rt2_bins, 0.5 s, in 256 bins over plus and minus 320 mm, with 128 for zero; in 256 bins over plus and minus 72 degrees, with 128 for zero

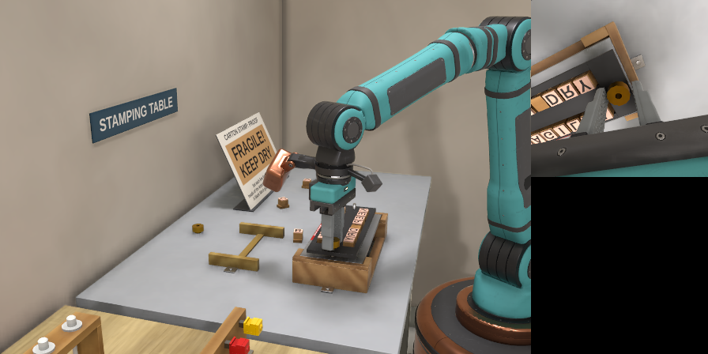R 601 418 91, 0 0 -100, 49 87 0, 34. Camera 714 1428 527, 1 -96 -29, -100 -1 -1

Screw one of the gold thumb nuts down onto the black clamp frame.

0 128 128 128 128 128 234 177
